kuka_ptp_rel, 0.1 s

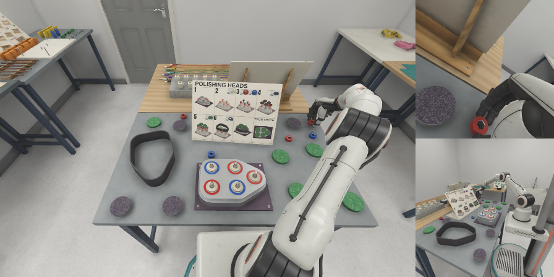R joints 40 55 57 18 46 -61, 735 -458 33, 0 0 -100, 99 -16 0, 27, tips 21 43 177, 34 93 179, 9 88 178, -14 57 90, -30 57 81. Torso joints 528. Base. Camera 21 152 713, 66 -2 -75, -3 -100 0

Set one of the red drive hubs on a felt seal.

PTP_REL {A1 0.40, A2 -3.92, A3 5.33, A4 1.73, A5 -0.93, A6 -2.03}
GRIP(12.0)
SET_ring({ring_x 0.0, ring_y 0.5, ring_z -1.2})
